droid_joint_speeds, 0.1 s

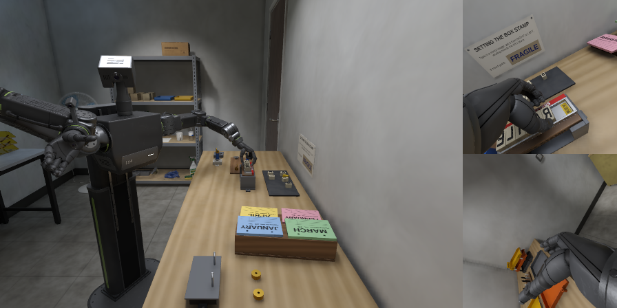R joints 20 128 -9 142 -138 76 35, 437 -428 408, 99 -15 2, -13 -92 -38, 81, tips 13 -10 103, 18 89 104, 3 90 105, -11 90 102, -24 88 86. L joints 96 102 -103 124 59 -52 71, 433 426 121, 16 -26 -95, -85 -52 0, 32, tips 14 -16 105, 20 -61 105, 5 -62 105, -8 -34 53, -18 -34 48. Torso joints 686. Base. Camera 1014 -708 566, -49 82 -29, 86 52 0

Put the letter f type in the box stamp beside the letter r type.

[-0.01, 0.00, 0.01, 0.00, 0.00, 0.00, 0.00, 0.00, 0.000, 0.000, 0.000, 0.000, 0.000, 0.000, 0.000, 0.000, 0.000, 0.000, 0.000, 0.000, 0.000, 0.000, 0.000, -0.02, -0.13, 0.10, -0.32, 0.30, 0.14, -0.72, 0.61, 0.000, 0.000, 0.000, 0.000, 0.000, 0.000, 0.000, 0.000, 0.000, 0.000, 0.000, 0.000, 0.005, 0.006, 0.010, 0.000, 0.000, 0.000, 0.00]
